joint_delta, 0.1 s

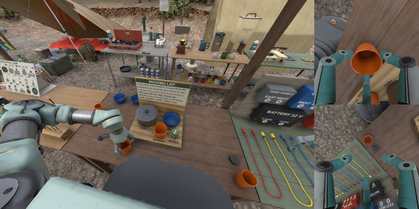R joints 144 -9 121 126 32 59 57, 312 -410 347, 0 0 -100, 94 34 0, 77, tips 0 -47 147, 41 24 146, -40 23 146. L joints 69 61 -99 133 -144 94 108, 326 268 74, 0 1 -100, 50 87 0, 69, tips 0 43 146, 37 -21 146, -37 -21 146. Torso joints 416. Base. Head 13 45. Camera 104 19 673, 69 15 -71, 22 -98 0

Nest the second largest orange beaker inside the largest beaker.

R500500500500500500500501t500500500i501500500m500500500 L508504503508505508498485t500492498i489506498m510506498 B500500500 E499500
